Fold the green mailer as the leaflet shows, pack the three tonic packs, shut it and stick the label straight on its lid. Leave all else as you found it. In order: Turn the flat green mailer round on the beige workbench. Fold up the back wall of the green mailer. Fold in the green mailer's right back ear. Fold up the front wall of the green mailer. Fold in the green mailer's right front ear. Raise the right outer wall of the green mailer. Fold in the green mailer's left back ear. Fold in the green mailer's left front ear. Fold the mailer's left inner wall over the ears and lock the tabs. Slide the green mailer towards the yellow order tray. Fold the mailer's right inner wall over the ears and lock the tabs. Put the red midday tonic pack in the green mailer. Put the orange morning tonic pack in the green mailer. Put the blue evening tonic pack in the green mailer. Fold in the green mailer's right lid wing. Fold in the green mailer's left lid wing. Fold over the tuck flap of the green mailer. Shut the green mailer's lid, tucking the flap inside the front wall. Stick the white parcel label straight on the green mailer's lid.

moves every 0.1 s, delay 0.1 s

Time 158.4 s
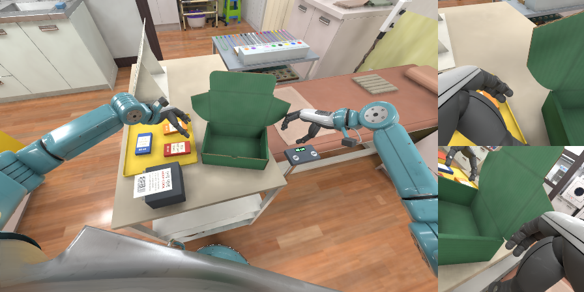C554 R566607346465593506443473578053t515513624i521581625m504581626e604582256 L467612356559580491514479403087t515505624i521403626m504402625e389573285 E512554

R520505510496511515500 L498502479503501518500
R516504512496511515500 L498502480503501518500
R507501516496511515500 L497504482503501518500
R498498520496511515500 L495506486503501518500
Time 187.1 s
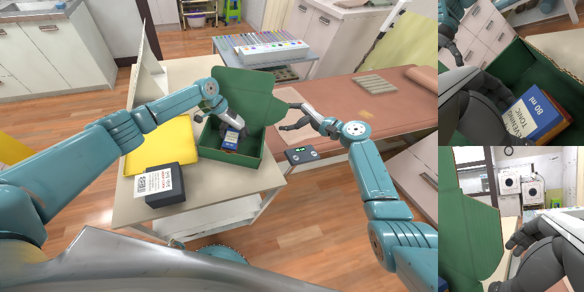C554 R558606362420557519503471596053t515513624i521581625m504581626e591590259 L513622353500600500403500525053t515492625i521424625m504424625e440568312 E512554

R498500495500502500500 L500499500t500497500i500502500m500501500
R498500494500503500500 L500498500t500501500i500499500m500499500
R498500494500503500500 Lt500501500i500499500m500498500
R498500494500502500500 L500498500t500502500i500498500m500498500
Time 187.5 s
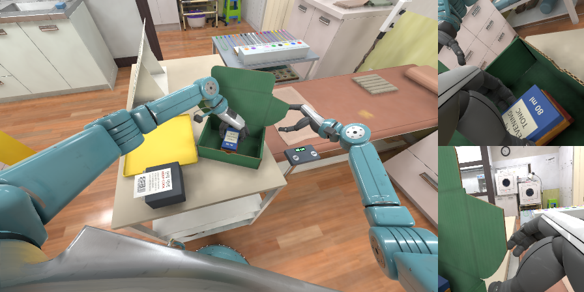C554 R558606360421557522506471596053t515513624i521581625m504581626e592592255 L513622353500600500403500525056t515494624i521423626m504422625e440568312 E512554

R497500494500502500500 L500500500501500500500t500502500i500498500m500497500
R498499494500502500500 L500507499508500498500t500506500i500493500m500493500
R498500494500502500500 L499516497515500496500t500510500i500485500m500486500
R498499494500503500500 L498520496518500495500t500513500i500481500m500482500
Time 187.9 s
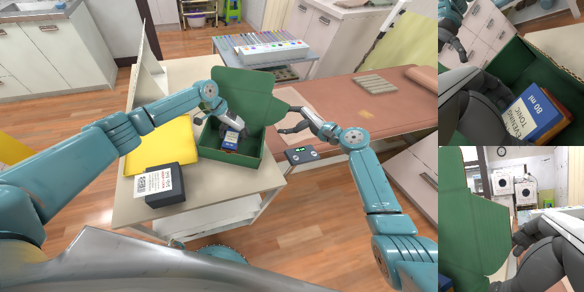C554 R557606357422557525510471595053t515513624i521581625m504581626e592594251 L513626353504599515403500525075t515502625i521412626m504412625e435571310 E512554

R498500494 L499520496517500495500t500508500e477514489
R498500495500502500500 L500519498511500497500t500502500
R497500493500502501500 L500517499505500499500t500497500
R496500483499502500500e507504481 L500511500
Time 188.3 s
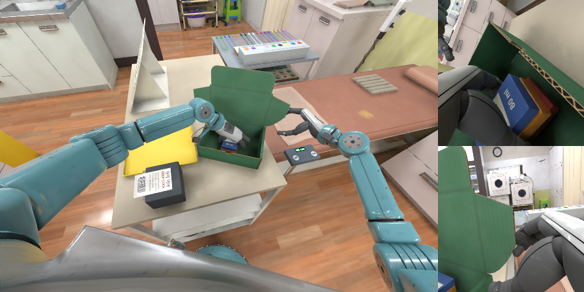C554 R556605354422557528513472595053t515513624i521581625m504581626e593596248 L513631353509595528403501525090t515506625i520400625m504401625e429576307 E512554

R494501473 L499510500
R490504470500500500500 Lt500497501i501503501m500501500
R484506473i500497500 Lt501492502i501505501m500503500
R476505479i500495500 Lt501490502i501507501
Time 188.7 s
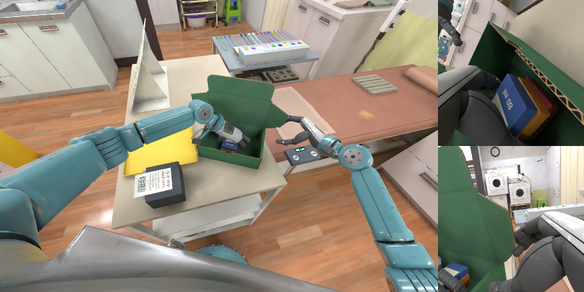C554 R552606344423557529514472595055t515513624i521585626m504581626e595599237 L513631353509595528403502525089t515506625i520401626m504402625e429576307 E512554

R470502486i500493500 Lt501489502m500503500
R467499498
R467497508i500493499 Lt501492501m500502500
R470496518i500495499 Lt501495501i501505501m500501500
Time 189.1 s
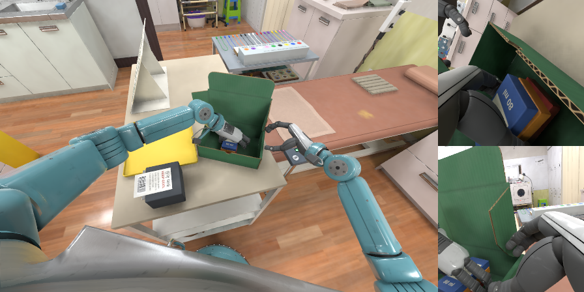C554 R538606342423557528514472595051t515513624i521578625m504581626e588602236 L513631353509595529403501525085t514503625i520401625m504406625e429576307 E512554

R475497522 Lt501497500i501504501m500498500
R486498516 Lt501498500i501503500
R496500505i501502501 Lt501499500m500497500
R508501493i500504501 Li501502500
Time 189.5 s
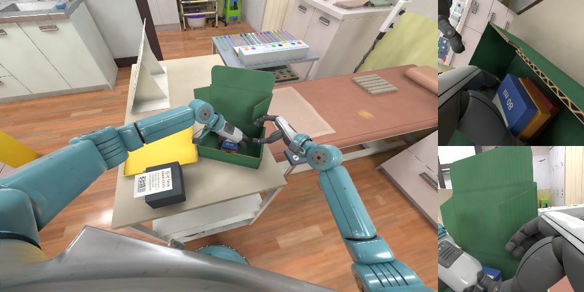C554 R533605347423557528514472595050t515513624i521576625m504579625e583602242 L513631353509595529403502525086t514504625i520401625m504403625e429576307 E512554

R519501485m501501500
R526500486i500503500 Lt501499500
R530500492
R531500501i500503500 Lm500499500
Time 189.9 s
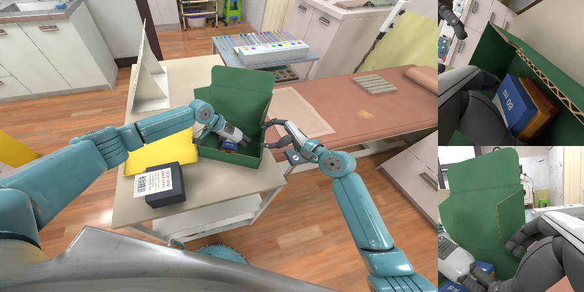C554 R544605341423557528514472595052t515513624i521580625m505580625e591601236 L513631353509595529403502525087t514504624i520401625m504403625e429576307 E512554

R529501507i500502500 Lt502500500i501501501
R519500507i500501500
Ri500499500
hold
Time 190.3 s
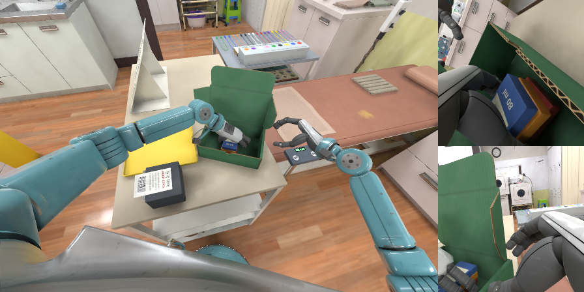C554 R550605343423557528514472595053t515513624i521581625m505580625e595598237 L513631353509595529403502525087t514504624i520401625m504402625e429576307 E512554

hold
hold
R500500493498501498500t500505500i500495500m500495500 L498496499
R501499485496502495500 L498483498t501501500i501500500m500499500
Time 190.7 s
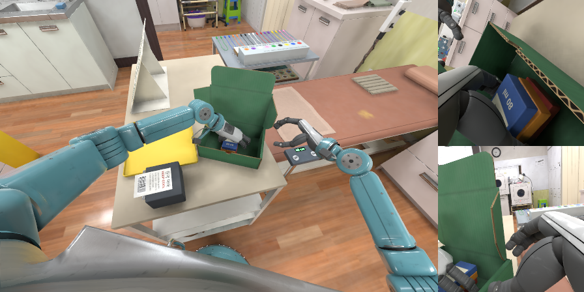C554 R550605342424558528514473595051t515514624i521579625m505580625e595598235 L513631352508596528403501525087t515504624i521401625m504402625e429576307 E512554

R501498480496502494500i500495500m500495500 L499470497t500502500
R501497480496502494500t500504500i500496500m500496500 L499466496t500502500i500499500
R501498480496502495500t501504500m500499500 L499467497m500499500
R500498481496502494500t500501500m500498500 L498468498499499499500
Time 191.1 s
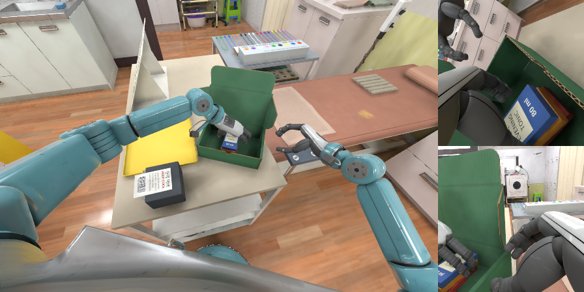C554 R551604333430566527515477596039t515519624i521574625m505574625e598598229 L512618351507596529403500525090t515506624i521400625m504401625e426571309 E512554

R499498482496502494500t500503500i500497500m500498500 L488472497495495496500
R497498485496502494500t500501500i501500500m500499500 L478477496491490493500
R491500490496502494500i500501500 L472483498488488491500
R486500496496502494500t500499500i500501500 L472486501488488490500
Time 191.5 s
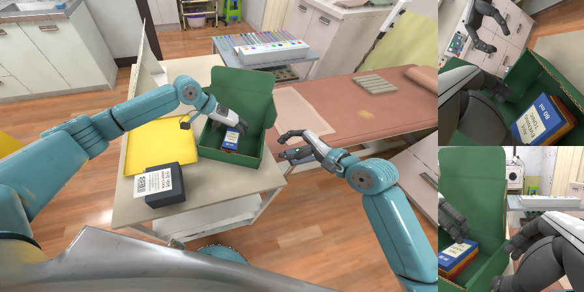C554 R549604327438574525516482597037t515521624i521573625m505573625e597599226 L503607349514597517401513510090t515506624i521400626m504401625e416569307 E512554

R482500501496502495500 L471491506488488490500
R480500504496502495500 L469496511488488491500e476498488
R479500505496502494500 L468499514488488491500
R480500505496502494500 L468500514488488491500
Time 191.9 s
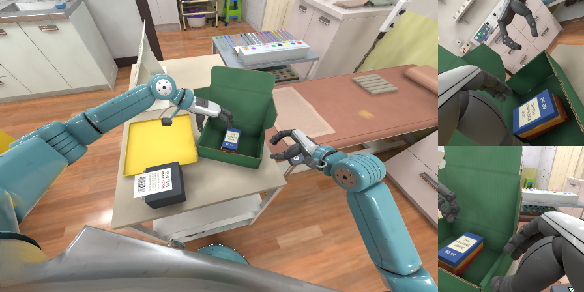C554 R542604328444580522518485597038t515520624i521573625m505573625e590601232 L492605353525597506404525492090t515506624i521400626m504401625e406569302 E512554

R480500504496502494500 L468501513488488491500
R479500504496502494500 L468500514489488491500
R479500504496502494500 L468501514489488491500
R480501505496502494500 L469503514488488491500
